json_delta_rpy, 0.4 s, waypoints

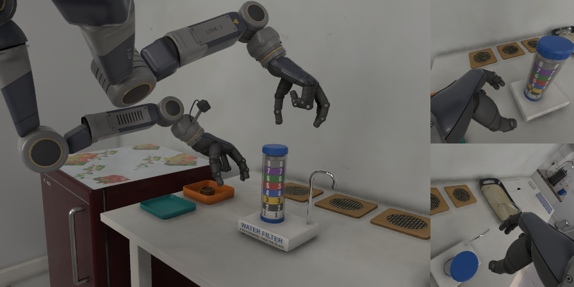R 590 -149 289, 0 0 -100, 46 -89 0, 67, tips 15 6 125, 24 88 126, 6 88 126, -10 40 66, -21 39 59. L 563 22 122, -1 -54 -84, -100 0 2, 73, tips 15 -3 124, 24 -90 126, 6 -91 125, -10 -40 66, -22 -39 60. Base. Camera -76 -592 388, 67 72 -19, 73 -68 1

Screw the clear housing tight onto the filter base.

{"done": true}
